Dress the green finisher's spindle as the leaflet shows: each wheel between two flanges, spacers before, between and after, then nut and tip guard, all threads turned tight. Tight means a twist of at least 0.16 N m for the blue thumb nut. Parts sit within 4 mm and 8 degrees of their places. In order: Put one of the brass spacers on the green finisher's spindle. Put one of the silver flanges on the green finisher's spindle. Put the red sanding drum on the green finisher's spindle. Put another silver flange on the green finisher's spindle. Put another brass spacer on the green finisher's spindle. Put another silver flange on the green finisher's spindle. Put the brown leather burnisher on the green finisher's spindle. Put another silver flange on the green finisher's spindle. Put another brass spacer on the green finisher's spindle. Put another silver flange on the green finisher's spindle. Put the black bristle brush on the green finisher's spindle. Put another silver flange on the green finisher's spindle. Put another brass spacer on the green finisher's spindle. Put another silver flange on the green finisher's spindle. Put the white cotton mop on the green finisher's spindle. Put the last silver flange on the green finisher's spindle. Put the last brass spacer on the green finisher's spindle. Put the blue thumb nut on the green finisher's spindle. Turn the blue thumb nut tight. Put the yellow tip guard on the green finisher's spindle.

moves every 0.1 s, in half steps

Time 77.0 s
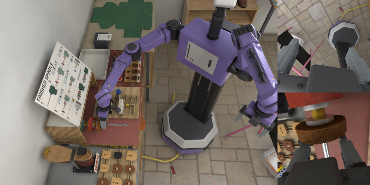C555 R436808417490596475505526597057e482744504 L605715361500600500427500568094e606668445

R506410567510498485500
R495416595513498480500e466458570
R485436616514496477474e468468578
R479466633516496477500e471482583
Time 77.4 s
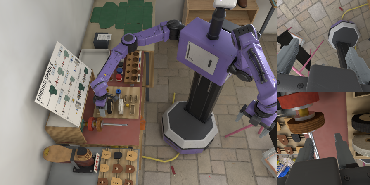C555 R436796431499598481506519598031e476737514 L605714361500600500427500568094e606669445

R476492637516496475500
R477530633518498474500
R481562619517498472500
R486594599520498474500
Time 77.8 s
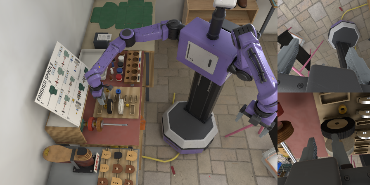C555 R432800452513599489506510599031e473737525 L605714362500600500427500568094e606668445

R489610578518496474500
R493610558515496479500
R497594540512498482500
R499564525
